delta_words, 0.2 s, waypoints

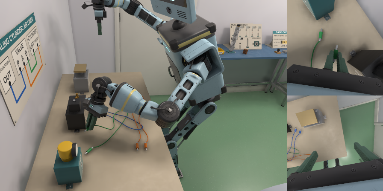R -252 375 1271, 0 100 1, -17 -1 98, 110. L -210 648 685, -27 90 -33, -79 -1 61, 11. Base. Camera 715, 3 56 83, 100 -6 0

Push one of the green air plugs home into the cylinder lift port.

R right 0 L right 8 up 3 away 52 cw 5 close 11
